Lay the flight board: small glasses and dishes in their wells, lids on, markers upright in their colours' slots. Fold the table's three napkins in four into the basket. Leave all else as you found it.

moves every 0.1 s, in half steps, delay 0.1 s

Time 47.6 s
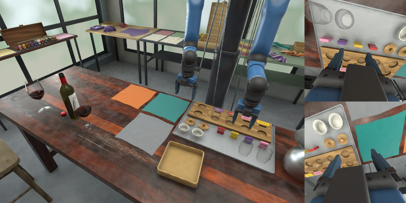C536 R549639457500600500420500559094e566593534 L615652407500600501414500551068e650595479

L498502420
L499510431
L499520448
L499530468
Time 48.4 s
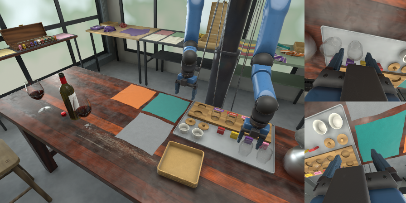C536 R549639457500600500420500559094e566593534 L615661385500600501414500551068e643588458

L500544500
L500536500
L500528500
L501514502
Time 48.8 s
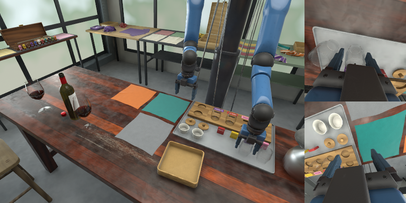C536 R549639457500600500420500559094e566593534 L615671385500600500414500551068e642587456

hold
hold
L500500500500500500495
hold
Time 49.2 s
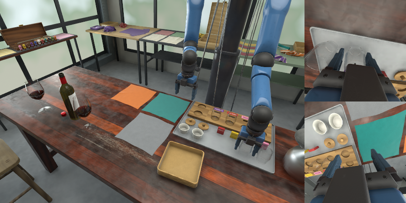C536 R549639457500600500420500559094e565593534 L615673385500600500414500551068e642587455

hold
hold
L498498501500500500495
hold
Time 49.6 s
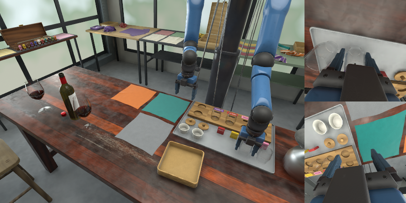C536 R549639457500600500420500559094e565593534 L615673385500600500414500551063e642586455

L501500502500500500495
hold
hold
hold
L500488500500500500495
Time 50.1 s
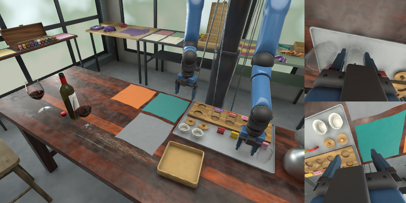C536 R549639457500600500420500559094e565593534 L615673385500600500414500551057e642587455

L500474500
L500458500
L501446502
L504444509
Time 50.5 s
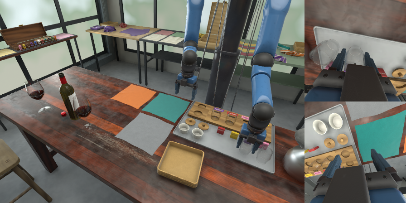C536 R549639457500600500420500559094e565593534 L615668385500600500414500551057e643588457

L511452522
L520468540
L529482560
L535492574
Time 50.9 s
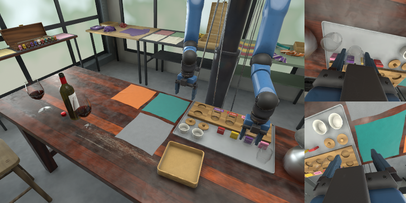C536 R549639457500600500420500559094e565593534 L617657390500600500414500551057e646591465

L537498577
L538500579
L538500579
L537502577
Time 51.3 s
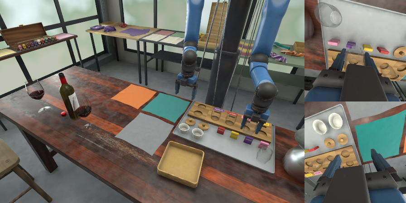C536 R549639457500600500420500559094e565593534 L625656407500600500414500551057e653596482

L535504571
L527514557
L520526540
L511534522
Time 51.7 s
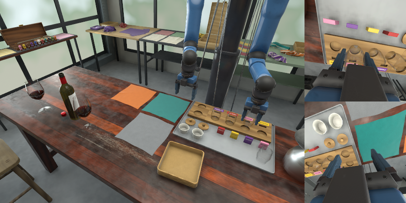C536 R549639457500600500420500559094e565593534 L632658422500600500414500551057e658597498

L506538511
L502536503
L501528502
L500514500
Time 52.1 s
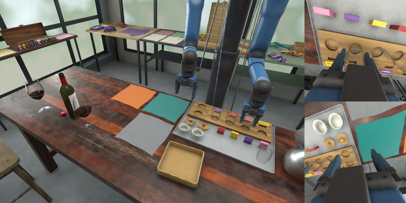C536 R549639457500600500420500559094e565593534 L634666425500600500414500551057e659597500

hold
hold
hold
hold
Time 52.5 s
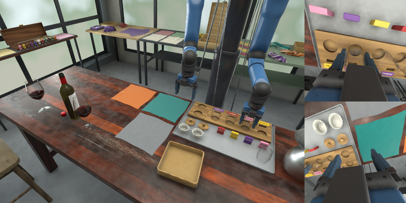C536 R549639457500600500420500559094e565593534 L634668425500600500414500551057e659597500

L500500500
L500504500
L500506500
L500506500
L500506500
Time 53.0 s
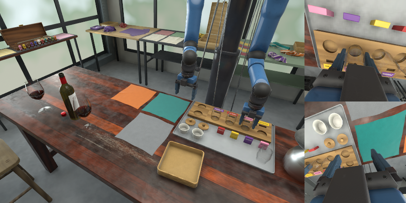C536 R549639457500600500420500559094e565593534 L634669425500600500414500551057e659597500

L500506500
L500506500
L500506500
L501506502
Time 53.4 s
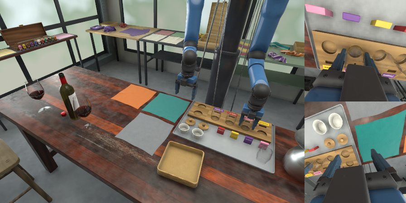C536 R549639457500600500420500559094e565593534 L634670425500600500414500551057e659597500

L500498500
hold
L500500500
hold
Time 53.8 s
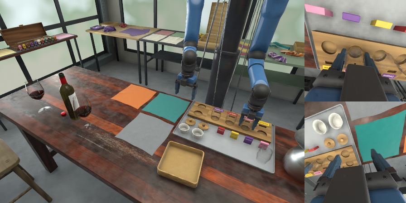C536 R549639457500600500420500559094e566593534 L634671425500600500414500551057e659597499

hold
hold
L501500502500500500511
hold
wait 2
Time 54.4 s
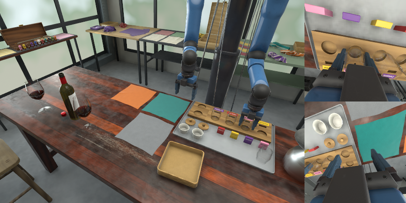C536 R549639457500600500420500559094e565593534 L634671425500600500414500551057e659597500

hold
hold
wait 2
L498486501
L498470501
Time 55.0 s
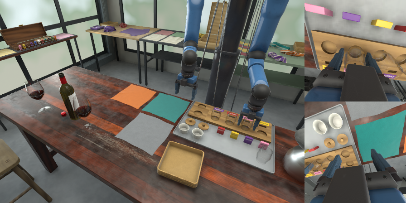C536 R549639457500600500420500559094e565593534 L634671425500600500414500551068e659597500

L500454500
L502442499
L499438496
L499440488
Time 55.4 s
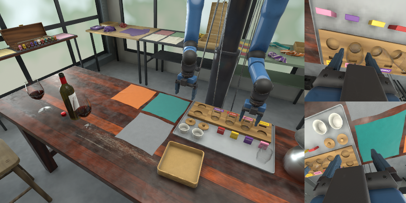C536 R549639457500600500420500559094e565593534 L634661425500600500414500551068e660597501

L498456464500498500500
L498474437500496500500
L496490421502494499500
L496498414502494499500
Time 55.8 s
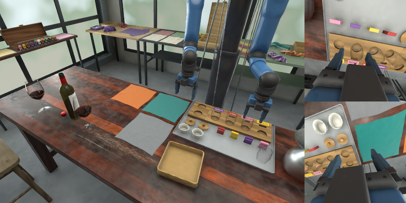C536 R549639457500600500420500559094e566593534 L634651418500600500413500550068e657597494

L496502414500496500500
L496502414498496501500
L496500414498494501500
L496498414499494498500
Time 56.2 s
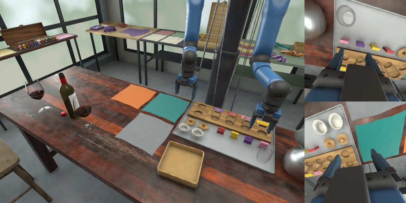C536 R549639457500600500420500559094e565593534 L633652398500600500411500546068e653595476

L497500418499494498500
L498500427
L497500442498498501500
L497500462498498501500
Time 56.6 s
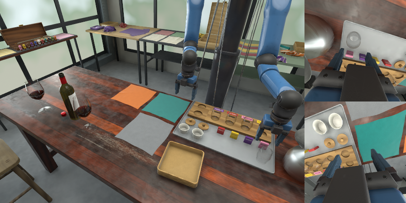C536 R549639457500600500420500559094e565593534 L632652380500600500409500543068e649589458

L500498483
hold
hold
hold
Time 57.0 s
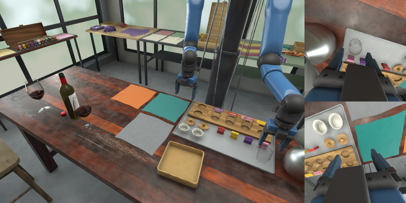C536 R549639457500600500420500559094e566593534 L632652375500600500409500542068e649586453

L500514500
L500528500
L500534500
L500538500
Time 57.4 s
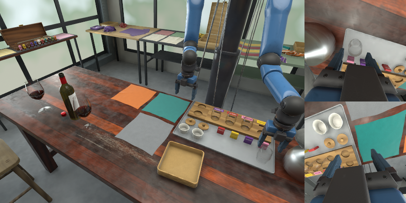C536 R549639457500600500420500559094e566593534 L632655375500600500409500542068e649586453

L500542500
L500542500
L500540500
L500540500
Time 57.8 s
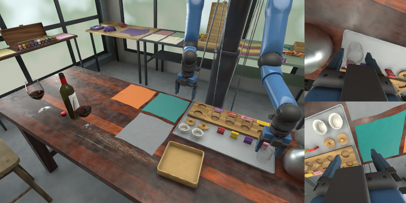C536 R549639457500600500420500559094e565593534 L632664375500600500409500542068e648585451

L500534500
L500528500
L500516503
hold
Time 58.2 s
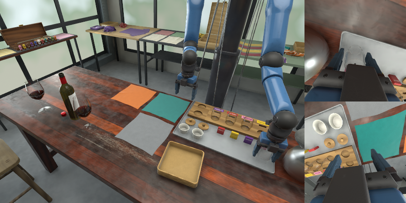C536 R549639457500600500420500559094e566593534 L632672375500600500409500542068e647583447

L500498500
L500498500500500500495
hold
L500500500
hold
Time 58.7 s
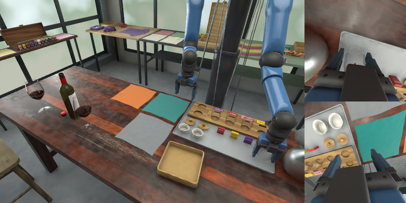C536 R549639457500600500420500559094e566593534 L632673375500600500409500542068e647583447

hold
L500498500500500500495
hold
L500500500500500500495
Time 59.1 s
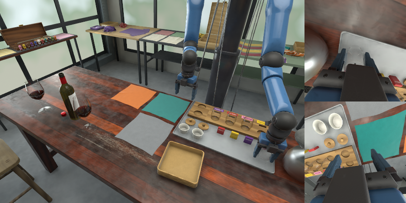C536 R549639457500600500420500559094e565593534 L632673375500600500409500542058e647583447

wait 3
L500500500500500500495
hold
hold
L500488500
L498474501
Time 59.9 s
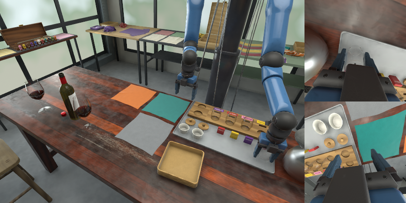C536 R549639457500600500420500559094e565593534 L632673375500600500409500542057e647583447

L498458501
L499448506
L501446512
L505452524
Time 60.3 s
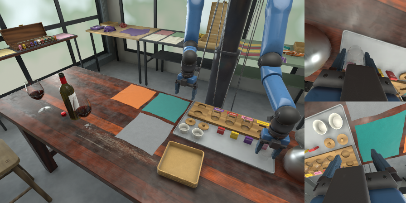C536 R549639457500600500420500559094e565593534 L632664375500600500409500542057e648586451

L513466545
L523482565
L533494575
L537498577
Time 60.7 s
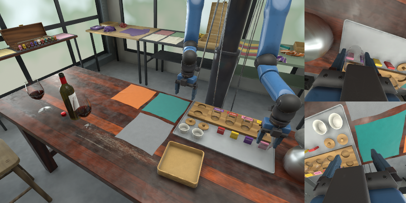C536 R549639457500600500420500559094e565593534 L634657385500600500409500542057e651591463

L541500576502504499500
L545500574502510499500
L545502571500510500500
L544504567500510500500
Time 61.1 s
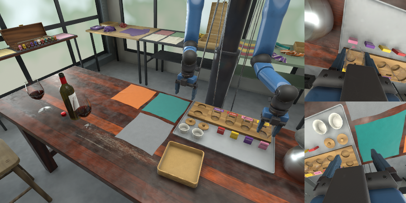C536 R549639457500600500420500559094e565593534 L643656402500600500411500545057e655596481

L536514553502508499500
L526524535502506499500
L515534521
L507538510
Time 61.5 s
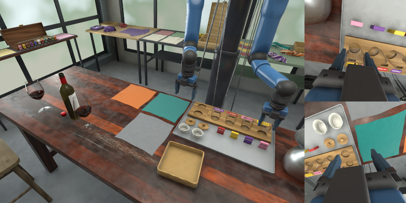C536 R549639457500600500420500559094e565593534 L651659413500600500414500551057e657597493

L502536503
L501528502
L500514500
hold
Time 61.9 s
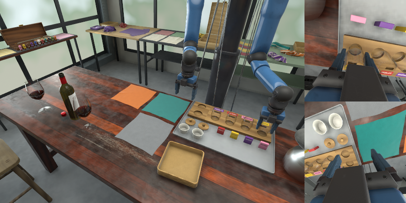C536 R549639457500600500420500559094e565593534 L652667415500600501414500551057e657597493

L498498501
hold
hold
hold
